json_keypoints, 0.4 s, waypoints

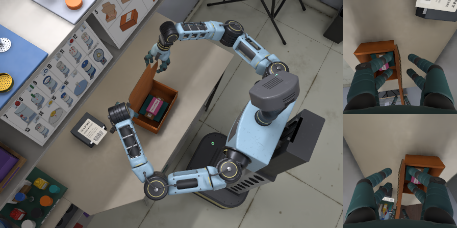R 572 -80 175, 13 30 -94, -99 -4 -15, 33, tips 18 -24 131, 19 26 131, -19 25 131, -19 -26 131. L 566 189 173, 15 -29 -95, 99 -1 15, 31, tips 18 24 131, 19 -23 131, -19 -23 131, -19 23 131. Base. Camera 225 529 1491, 12 -31 -94, -88 -48 5
{"right": {"points": [555.6, -116.2, 288.1, 597.9, -79.2, 178.8, 545.4, -81.3, 170.7], "thumb": [18.3, -23.9, 131.2], "index": [18.6, 25.6, 131.0], "middle": [-18.6, 25.2, 130.9], "ring": [-18.6, -25.6, 131.3]}, "left": {"points": [548.4, 223.9, 286.5, 591.2, 188.8, 177.0, 540.6, 189.1, 169.1], "thumb": [18.5, 24.0, 131.2], "index": [18.6, -23.5, 131.1], "middle": [-18.6, -23.5, 131.1], "ring": [-18.6, 23.4, 130.9]}, "base": [0.0, 0.0, 0.000]}

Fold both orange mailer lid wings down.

{"right": {"points": [554.9, -116.5, 289.2, 591.8, -79.6, 179.0, 550.2, -81.3, 172.6], "thumb": [18.6, -18.3, 131.0], "index": [18.6, 19.2, 130.9], "middle": [-18.6, 18.9, 130.9], "ring": [-18.6, -18.5, 131.0]}, "left": {"points": [547.8, 223.8, 286.7, 586.4, 188.9, 176.6, 544.3, 189.2, 169.9], "thumb": [18.5, 19.2, 131.2], "index": [18.6, -18.8, 131.2], "middle": [-18.6, -18.9, 131.2], "ring": [-18.6, 18.6, 130.9]}, "base": [0.0, 0.1, 0.001]}
